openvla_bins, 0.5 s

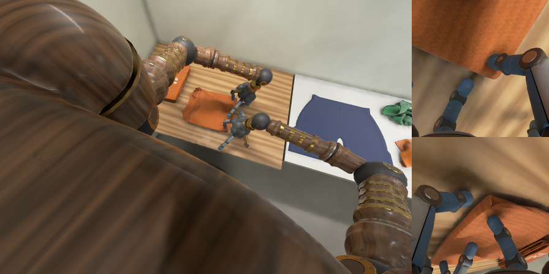R 153 -50 894, -35 8 93, -79 -56 -25, 37, tips 0 -28 179, 146 0 157, 0 29 179, -146 0 157. L 219 -253 967, -28 19 94, -81 -57 -13, 37, tips 0 28 179, 145 0 158, 0 -29 179, -146 0 158. Base. Head 38 70. Camera 1656, 0 -33 -94

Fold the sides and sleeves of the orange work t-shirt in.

121 126 129 127 129 128 52 128 128 128 128 128 128 128 128 128 128 128 128 122 126 130 128 128 128 49 128 128 128 128 128 128 128 128 128 128 128 128 128 128 128 128 128
